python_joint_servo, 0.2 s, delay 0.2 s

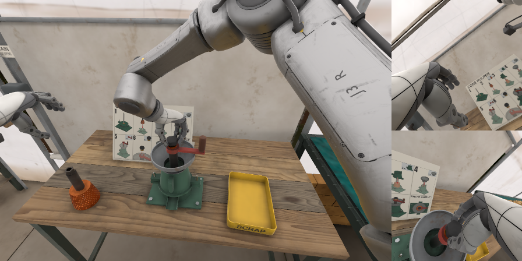R joints 125 20 -123 77 -73 77 -56, 633 -2 1154, 0 -1 -100, 55 -84 1, 32, tips 14 24 134, 27 71 136, 7 73 136, -11 64 131. L joints 23 71 -9 132 41 -55 45, 631 337 1262, 54 -15 -83, -80 21 -56, 69, tips 12 -8 134, 25 -94 136, 6 -94 135, -11 -95 131. Torso joints 823. Base. Head -9 36. Camera 143 -10 1538, 80 -12 -58, -15 -99 0
right.servo_j([2.179, 0.357, -2.144, 1.351, -1.274, 1.335, -0.982])
right.gripper.move(0.032)
right.move_thumb(0.014, 0.024, 0.134)
right.move_index(0.027, 0.071, 0.136)
right.move_middle(0.007, 0.073, 0.136)
right.move_ring(-0.011, 0.064, 0.131)
left.servo_j([0.400, 1.241, -0.155, 2.304, 0.713, -0.955, 0.787])
left.gripper.move(0.069)
left.move_thumb(0.012, -0.008, 0.134)
left.move_index(0.025, -0.094, 0.136)
left.move_middle(0.006, -0.094, 0.135)
left.move_ring(-0.011, -0.095, 0.131)
torso.move(0.823)
base.move(0.000, 0.000, 0.000)
head.move(-0.152, 0.620)

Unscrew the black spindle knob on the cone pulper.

right.servo_j([2.190, 0.577, -2.095, 1.647, -1.613, 0.880, -1.478])
right.gripper.move(0.018)
right.move_thumb(0.016, 0.057, 0.123)
right.move_index(0.023, 0.049, 0.128)
right.move_middle(0.006, 0.059, 0.131)
left.servo_j([0.403, 1.244, -0.155, 2.305, 0.716, -0.958, 0.789])
left.move_thumb(0.011, -0.009, 0.134)
left.move_middle(0.006, -0.093, 0.135)
left.move_ring(-0.011, -0.095, 0.132)
torso.move(0.822)
